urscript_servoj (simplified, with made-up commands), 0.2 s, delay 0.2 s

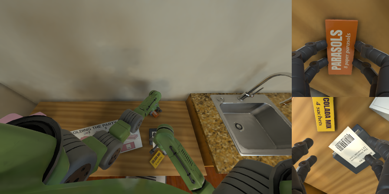R joints -42 -68 78 89 41 -122 28, 247 -55 141, 1 0 -100, 57 82 1, 94, tips 19 -55 147, 18 55 147, -18 55 146, -18 -55 147. L joints -21 22 33 20 26 -89 6, 554 14 16, 0 0 -100, -75 66 0, 45, tips 19 31 146, 18 -30 146, -18 -30 146, -18 31 146. Torso joints 817. Base. Camera 105 11 855, 59 10 -80, 16 -99 0
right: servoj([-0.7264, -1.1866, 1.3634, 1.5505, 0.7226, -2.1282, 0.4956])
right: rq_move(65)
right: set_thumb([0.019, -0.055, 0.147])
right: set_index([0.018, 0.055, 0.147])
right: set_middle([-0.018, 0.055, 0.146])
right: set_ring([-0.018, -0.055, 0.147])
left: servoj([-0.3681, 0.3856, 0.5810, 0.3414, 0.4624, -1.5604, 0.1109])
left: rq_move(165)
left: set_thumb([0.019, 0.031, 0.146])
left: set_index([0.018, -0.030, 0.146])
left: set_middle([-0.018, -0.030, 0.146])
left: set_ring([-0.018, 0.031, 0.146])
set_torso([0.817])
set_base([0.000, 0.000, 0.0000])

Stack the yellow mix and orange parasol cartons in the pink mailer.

right: servoj([-1.0938, -1.1818, 1.0696, 1.8318, 0.7315, -2.1270, 0.8634])
right: rq_move(64)
right: set_middle([-0.018, 0.055, 0.147])
left: servoj([-0.3679, 0.3277, 0.6778, 0.3583, 0.4911, -1.6313, 0.1393])
left: rq_move(195)
left: set_thumb([0.019, 0.022, 0.144])
left: set_index([0.018, -0.015, 0.142])
left: set_middle([-0.018, -0.015, 0.142])
left: set_ring([-0.018, 0.015, 0.143])
set_base([0.000, 0.000, -0.0003])
